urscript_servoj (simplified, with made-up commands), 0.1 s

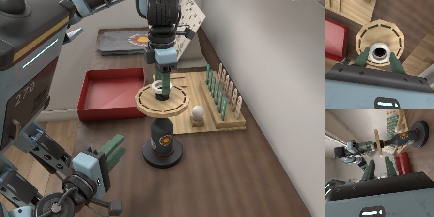R joints 76 77 -71 122 3 30 -26, 434 -175 229, 28 96 -1, 0 -1 -100, 30. L joints 141 16 -101 90 112 -86 99, 496 33 280, 0 -1 -100, 48 -88 1, 57. Torso joints 399. Base. Camera 633 -608 695, -16 78 -61, 98 20 -1
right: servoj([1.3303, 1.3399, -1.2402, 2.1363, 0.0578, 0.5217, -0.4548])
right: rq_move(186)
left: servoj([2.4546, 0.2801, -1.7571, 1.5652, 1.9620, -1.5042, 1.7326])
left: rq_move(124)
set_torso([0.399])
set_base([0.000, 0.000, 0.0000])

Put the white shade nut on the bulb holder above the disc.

left: servoj([2.4510, 0.2827, -1.7608, 1.5746, 1.9503, -1.4943, 1.7378])
left: rq_move(138)
